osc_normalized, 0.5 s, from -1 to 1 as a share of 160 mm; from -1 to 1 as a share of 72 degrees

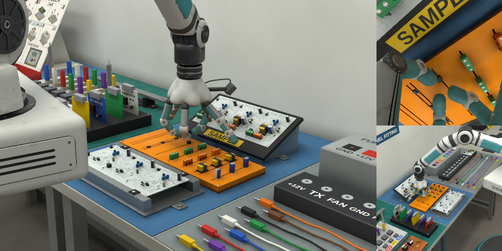R 603 374 19, 0 0 -100, -98 -19 0, 22, tips 0 -19 132, 113 -37 129, 11 16 132, -11 15 132, -113 -37 129. Base. Camera -56 -691 488, 50 80 -33, 85 -52 1

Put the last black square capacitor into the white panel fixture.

[0.002, 0.004, -0.075, 0.000, 0.000, 0.000, 0.92, 0.000, 0.051, -0.039, -0.026, 0.009, 0.021, -0.029, -0.040, -0.038, 0.029, -0.040, -0.038, 0.038, 0.010, 0.035, 0.000, 0.000, 0.000]
